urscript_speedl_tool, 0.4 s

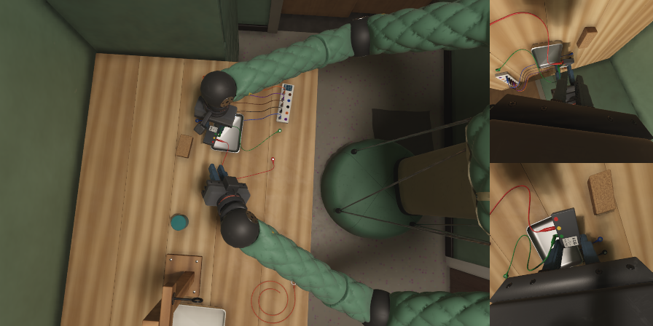R -97 952 224, -14 96 -24, -96 -7 29, 34. L -80 866 86, -32 63 71, -86 -51 6, 15. Camera 1014, 0 99 12, 100 0 0

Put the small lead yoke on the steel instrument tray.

speedl(in_tool([-0.049, -0.053, 0.000, 0.08, -0.48, 0.35]), a=5) # right
rq_move(199) # right
speedl(in_tool([0.000, 0.000, 0.000, 0.00, 0.00, 0.00]), a=5) # left
rq_move(219) # left
